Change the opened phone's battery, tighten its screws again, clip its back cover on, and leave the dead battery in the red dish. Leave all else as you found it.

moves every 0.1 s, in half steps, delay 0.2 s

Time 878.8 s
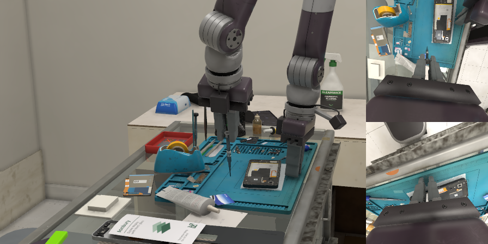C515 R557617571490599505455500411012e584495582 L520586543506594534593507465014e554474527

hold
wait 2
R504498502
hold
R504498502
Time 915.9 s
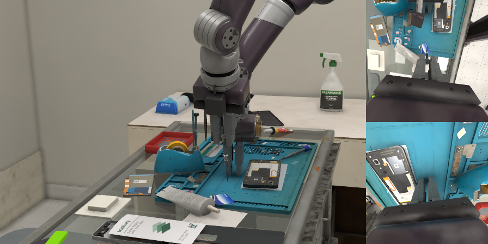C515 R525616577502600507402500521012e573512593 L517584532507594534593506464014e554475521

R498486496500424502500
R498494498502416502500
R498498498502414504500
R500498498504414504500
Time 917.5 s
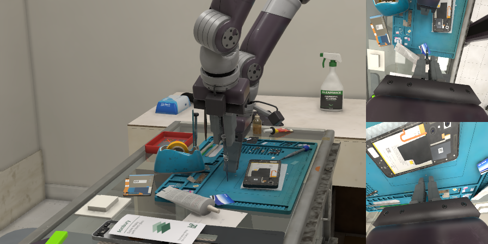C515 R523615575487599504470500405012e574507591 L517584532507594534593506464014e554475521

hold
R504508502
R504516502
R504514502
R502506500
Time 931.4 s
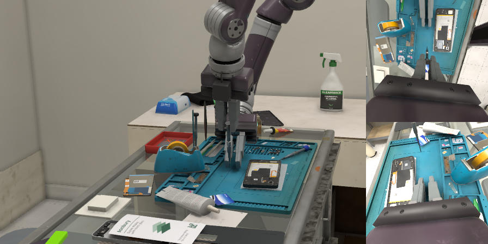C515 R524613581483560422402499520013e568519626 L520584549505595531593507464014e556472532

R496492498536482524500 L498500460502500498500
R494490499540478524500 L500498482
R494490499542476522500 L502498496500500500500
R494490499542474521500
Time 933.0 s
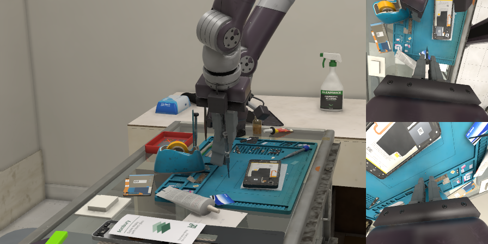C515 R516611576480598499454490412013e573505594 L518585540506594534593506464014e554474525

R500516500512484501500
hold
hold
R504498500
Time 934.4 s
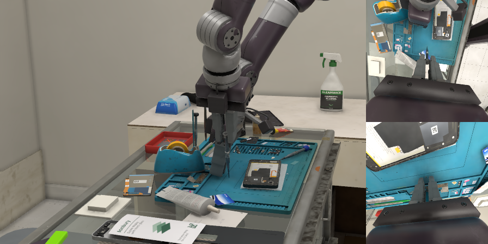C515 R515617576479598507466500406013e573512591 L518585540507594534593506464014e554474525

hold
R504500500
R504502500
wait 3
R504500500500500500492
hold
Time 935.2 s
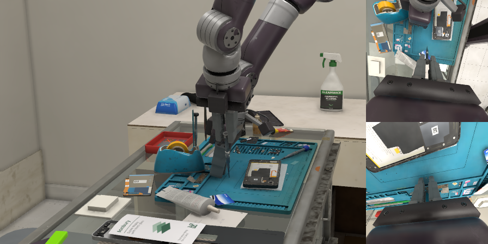C515 R515617575479597507467500406014e573512591 L518585540507594534593506464014e554474525

hold
hold
hold
hold
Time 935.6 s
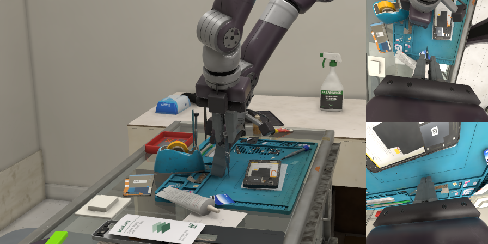C515 R515617575479597508467500406002e573512591 L518585540507594534593506464014e554474525

hold
hold
hold
hold
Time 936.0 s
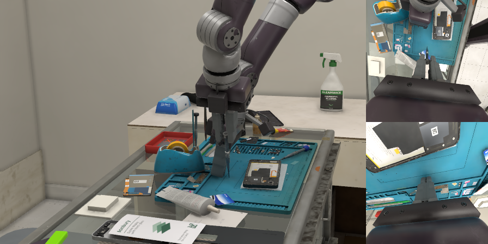C515 R515617575479597507467500406002e573512591 L518585540507594534593506464014e554474525

hold
R502498502
R502496502
R502494502
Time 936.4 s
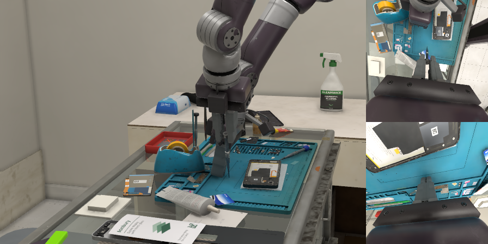C515 R515617575479598507467500406002e573512591 L518585540507594534593506464014e554474525

R504492502
R504490502
R504490500
R502490500
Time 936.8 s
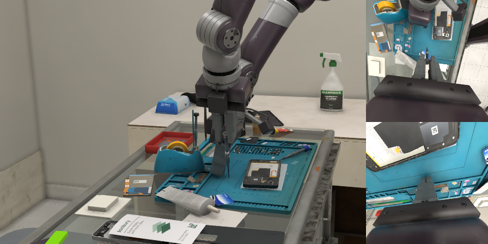C515 R515616576479598507467500406002e573511591 L518585540507594534593506464014e554474525

hold
R502494502
hold
hold
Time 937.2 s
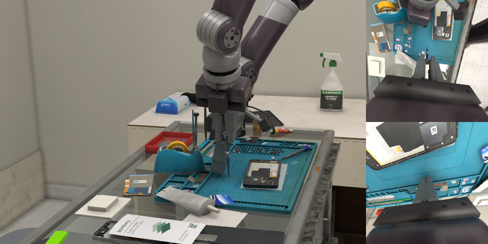C515 R515615575479598507467500406002e573510591 L518585540507594534593506464014e554474525

hold
R508498505494516497500 L504498500503512506500
R513498509488536497500 L506498499508528515500
R517496514483558494500 L508498497513546526500
R520496518477574490500 L510496497517558534500
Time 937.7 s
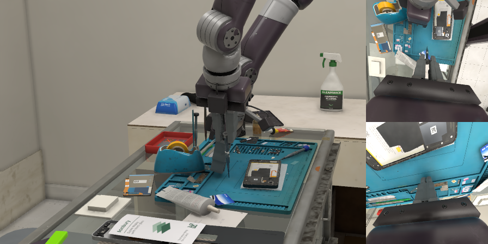C515 R516615576481598506459498409002e573510592 L519585539506593535591510459014e555474524

R520496518479574490500 L512494497518566540500
R518498516483564490500 L512494497518568542500
R515500514487552491500 L512496497517568544500
R513502511489546491500 L512496499515566548500
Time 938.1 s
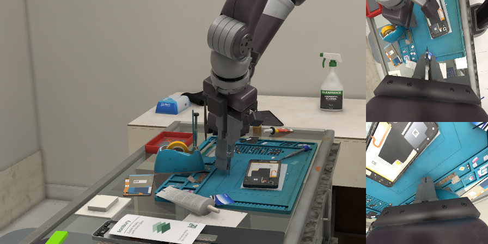C515 R519615579488599501421491440002e572508596 L520585539500589545561536429014e558475520

R513502509491544491500 L512500501515564552500
R515502512491544491500 L515502506513562552500
R515504512491544491500 L515506512512562554500
R513504511493542491500 L514508518510560557500
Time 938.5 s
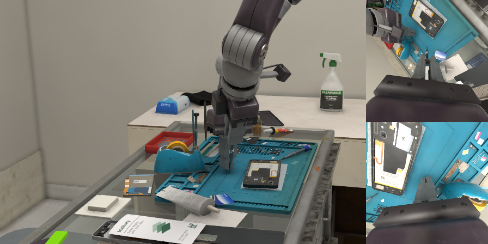C515 R522615581494600496405493471002e571508599 L522585538494582557507557418014e560479516

R511502509495536491500 L516510522510558559500
R509502507495530491500 L516512522508556561500
R508500505 L516514524506552559500
R504498502498506500500 L515514526506546557500
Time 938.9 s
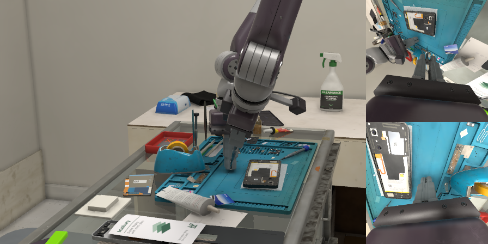C515 R524616583499600492400499500002e570509601 L525587542489573567450554432014e562484514

L515518530505536547500
R502498502500500500500 L514522536502528536500
L514526540501518526500
L512526541502512518500e488526515
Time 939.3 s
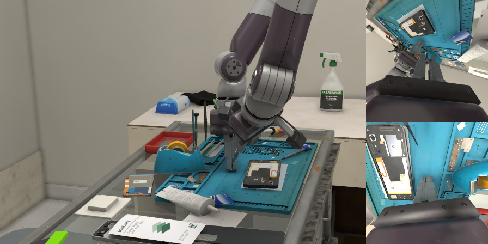C515 R524616583500600491400500505002e570509601 L527591548485565574416531455014e563491514

L510522535501508512500
L509516527499506508500
L506508515500502504500
R504498500
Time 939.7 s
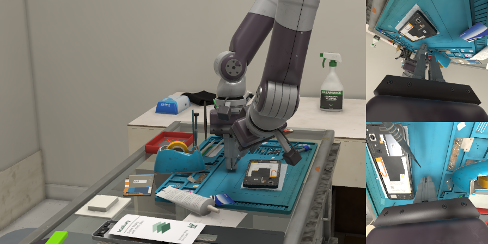C515 R524616583500600491400500505002e570509601 L529597555484563576409521463014e561496517

hold
hold
hold
L502498502500500502500
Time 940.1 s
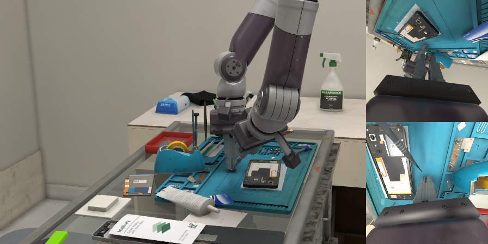C515 R524617583500600491400500505002e570509601 L529597556483563576409520463014e561496518

R504502500
hold
R502502500
R502502502
hold
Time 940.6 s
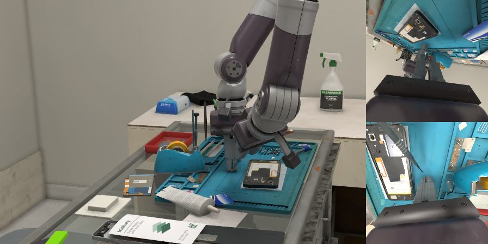C515 R524617583500600491400500505002e570509601 L529597556483563576409519463014e561496518

hold
hold
hold
R502500500
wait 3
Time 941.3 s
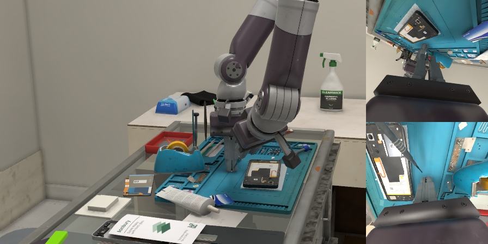C515 R524618583500600491400500505002e570510601 L529597556483562576409519463014e561496518

L501502506
L501506510
L501506512
L501504512
L501504510
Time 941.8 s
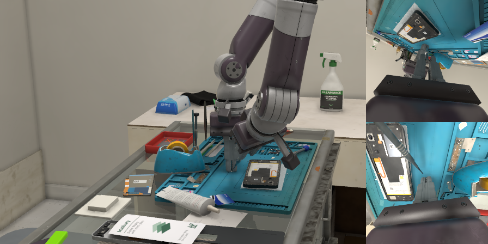C515 R524618583500600491400500505002e570510601 L529599558483562576409519463014e560497519

L501504508
L501504508
hold
L504500504
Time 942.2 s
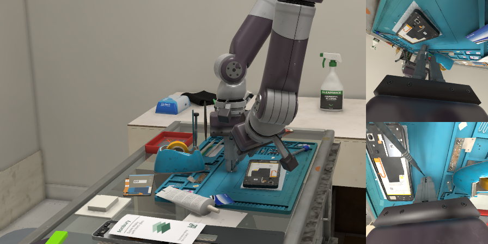C515 R524618583500600491400500505002e570510601 L529600559483563576409519463014e560498520

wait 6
L502498502
hold
L500498502
L502500502
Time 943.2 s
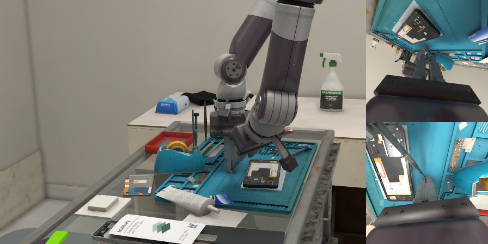C515 R524618583500600491400500505002e570510601 L529600560483563576409519463014e560498520

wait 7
L502498502
hold
L502498502
L502498502
hold
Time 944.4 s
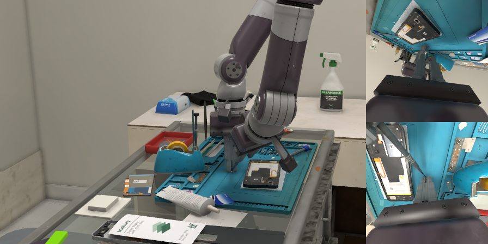C515 R524618583500600491400500505002e570510601 L528601560483563576409519463014e560499520

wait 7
L504498502
hold
hold
L502498502500502500500
hold
hold
L504498500
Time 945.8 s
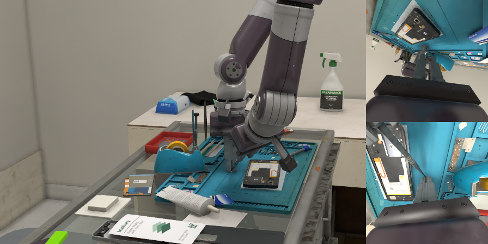C515 R524618583500600491400500505002e570510601 L528601560483563576409519464014e559499521

hold
hold
hold
hold
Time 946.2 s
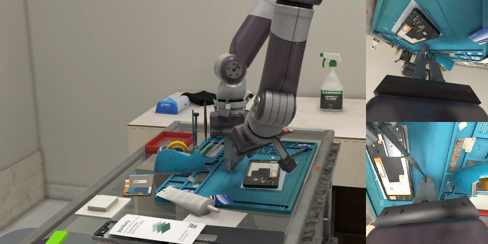C515 R524618583500600491400500505002e570510601 L528601560483563576409519464014e560499520

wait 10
R504500502500500500505
hold
hold
hold
hold
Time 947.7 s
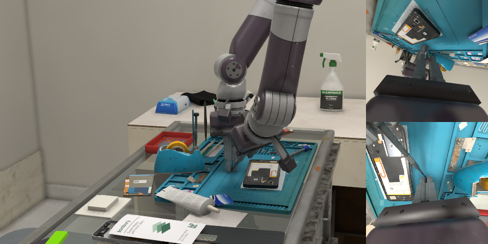C515 R524618583500600491400500505004e570510601 L529601560483563576409519464014e559499520

hold
hold
hold
hold
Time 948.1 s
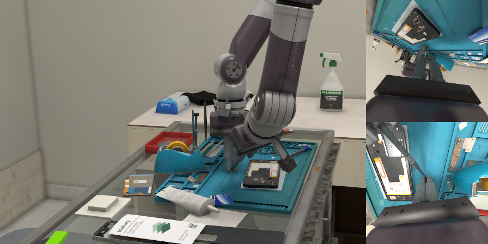C515 R524618583500600491400500505004e570510601 L529601560483563576409519464014e559499521

hold
hold
hold
R504500502500500500508
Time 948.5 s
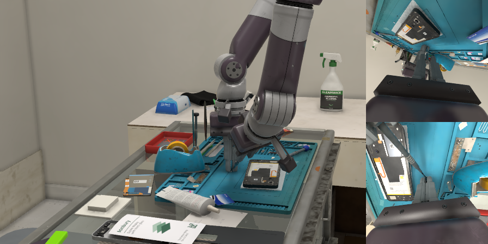C515 R524618583500600491400500505004e570510601 L528601560483563576409519464014e559499521

hold
R504498500
hold
R504498502
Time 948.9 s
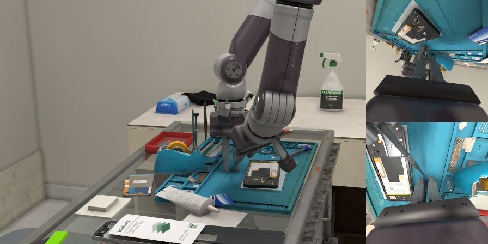C515 R524618583500600491400501505012e570510601 L528601560483563576409519464014e559499521

R502496504
R501496506
R503496510
R504496517
R504494523
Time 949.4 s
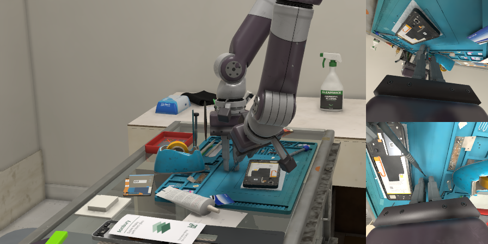C515 R524617584500600491400501505012e570509602 L528601560483563576409519464014e560499520

R503494526
R503494526
R504494523
R503496514
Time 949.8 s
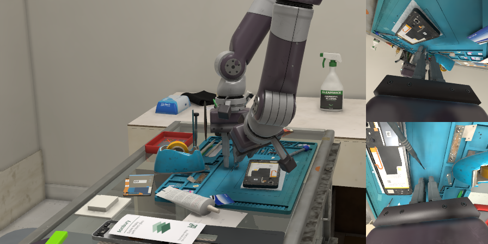C515 R524617589500600491400500505012e569507605 L528601560483563576409519464014e559499520

hold
hold
hold
hold
hold
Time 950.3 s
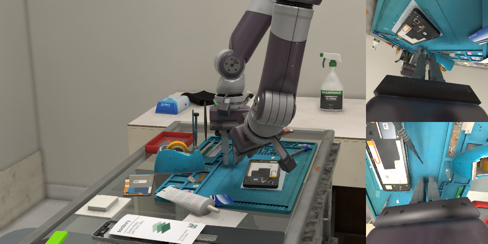C515 R524616590500600491400501505012e569507606 L528601560483563576409519464014e559499520

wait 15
L504494502502496496500
L504492502503492490500
L502492500504488484500
L502494500504484480500
L502494500504480476500
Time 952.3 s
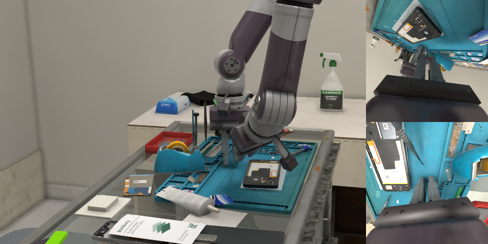C515 R524616590500600491400501505012e569507606 L529600560483562576411524461014e559498520

L502494502507478473500
L502494502507476471500
L502496500507476473500
L504496500507476473500
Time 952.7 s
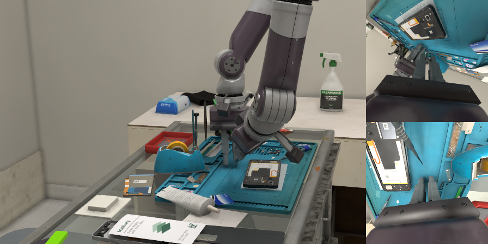C515 R524616591500600491400501505012e569507606 L528599560483562576424541450014e558497520

L502496502507476471500
L502498502507478471500
L502498502507478473500
L502498500507476473500
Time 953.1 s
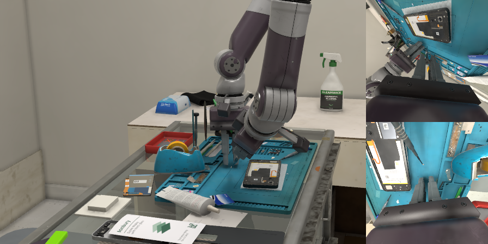C515 R524616590500600491400501505012e569507606 L528599560483562576445558440014e557496520

L504498500507476471500
L504498500507476471500
L504498500507478473500
L502498502505480474500
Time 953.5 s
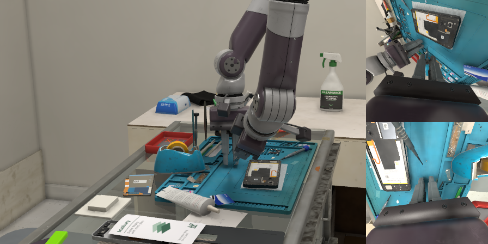C515 R524616591500600491400501505012e569507606 L528599560483562576469570436014e556496519

L502498502504482478500
L502498502504486484500
L502498500503492490500
hold
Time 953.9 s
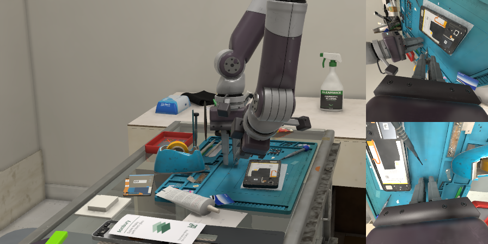C515 R524616591500600491400501505012e569507606 L528599560483563576491576436014e555496519

hold
hold
R504498502
hold
hold
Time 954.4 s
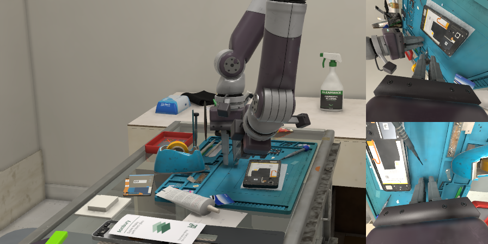C515 R524616591500600491400501505012e569507606 L528599560483562576495577436014e555496519

L504498502500498500500
hold
hold
hold
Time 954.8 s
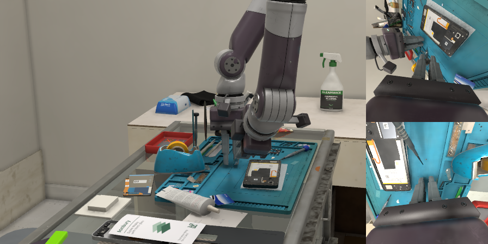C515 R524616591500600491400501505012e569507606 L528599560483562576496577436014e555496519

L505480488494500499500
L508462477486500497500
L512442461474502495500
L515432451466504494500
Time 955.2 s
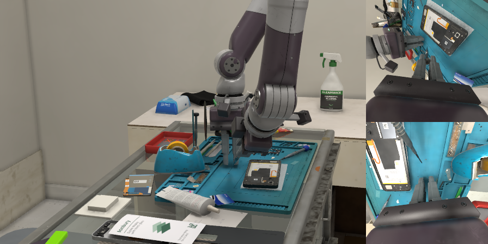C515 R524616591500600491400501505012e569507606 L529595558483566573496574433014e557491519

L513442453462506496500
L510464461462508496500
L508478465462510496500
L508484465460510496500
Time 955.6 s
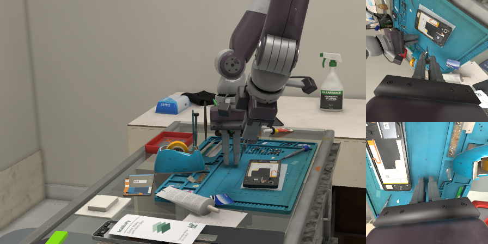C515 R525616591500600491400501505012e569507606 L531585548487582555495555417014e565473522

L510486467460510496500
L510484467462512496500
L510482465462512496500
L510482465460512496500
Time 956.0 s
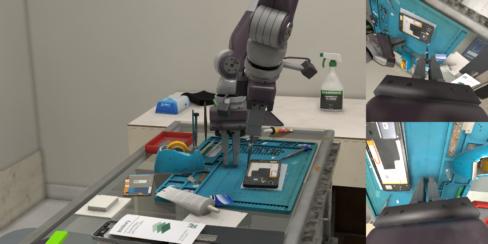C515 R524616591500600491400501505012e569507606 L532582541493594532490532406014e567465526

L509484469462512494500
L507486471466510494500
L504488476474508495500
L504490484482504498500
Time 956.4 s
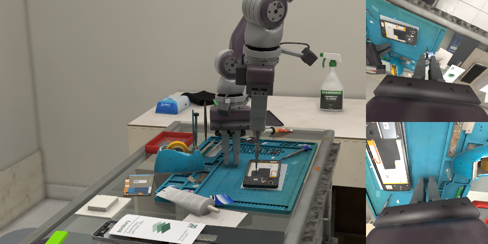C515 R524616591500600491400501505012e569507606 L534579534498600508482508402014e567459531

hold
hold
hold
R502480500500496500500
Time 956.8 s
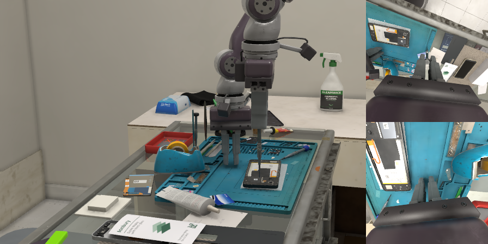C515 R525616591500600491400501505012e569507606 L534578532499600501481500402014e567459532

R502464500500486502500
R502468496502456504500
R505486490502426504500
R505496488502410504500
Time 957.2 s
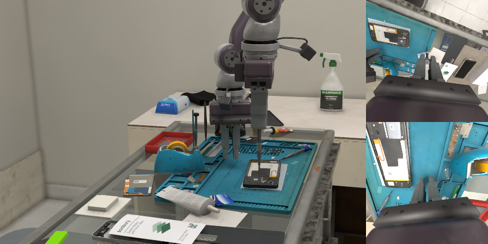C515 R524612590500600491400499491012e570503605 L534578532499600501480500402014e567459532

R503498490501408506500
R503498490501406506500
R503498488502406504500
R503498488502406504500
